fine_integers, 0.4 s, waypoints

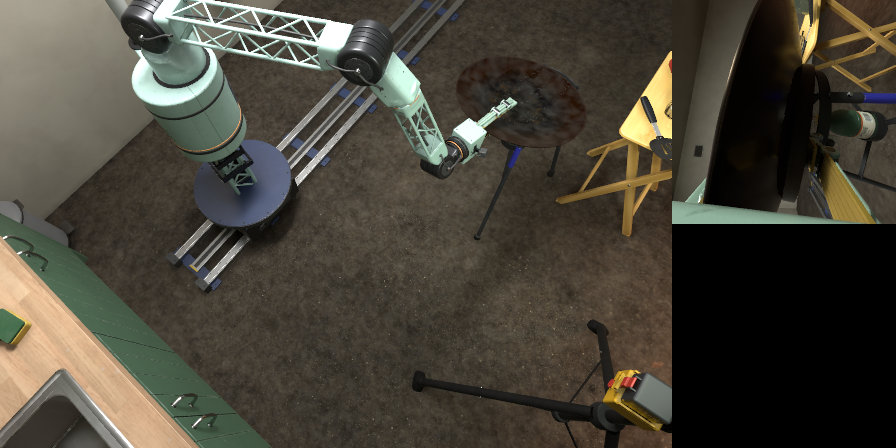R 835 -744 763, 100 3 -9, -9 0 -100, 60. Base. Camera -124 -1192 1981, 18 37 -91, 78 -61 -10
83503,-74437,76323,-12875,12481,-11479,6002,0,0,0

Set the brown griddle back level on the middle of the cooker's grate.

84120,-74359,74608,-12896,12681,-11531,68,0,0,0
